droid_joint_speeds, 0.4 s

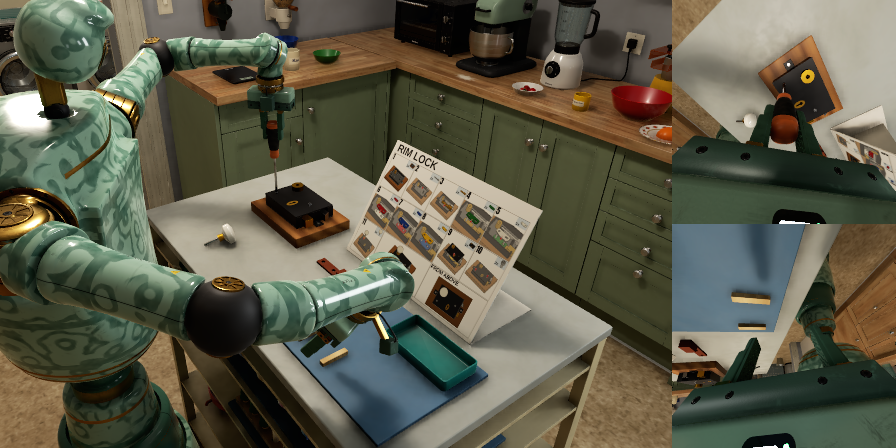R joints 91 30 -105 72 -84 99 -141, 460 -141 99, -47 34 -82, -58 -82 -1, 70. L joints -18 98 30 106 138 -115 133, 377 477 239, 0 0 -100, 97 -26 0, 28. Torso joints 387. Base. Camera 421 -904 797, 7 85 -52, 100 -8 0

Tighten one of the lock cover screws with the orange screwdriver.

[0.00, 0.00, 0.00, -0.01, 0.00, 0.00, 0.00, 0.36, -0.08, -0.02, 0.06, -0.01, -0.01, 0.00, -1.26, 1.00, -0.001, 0.000, 0.000, 0.000]
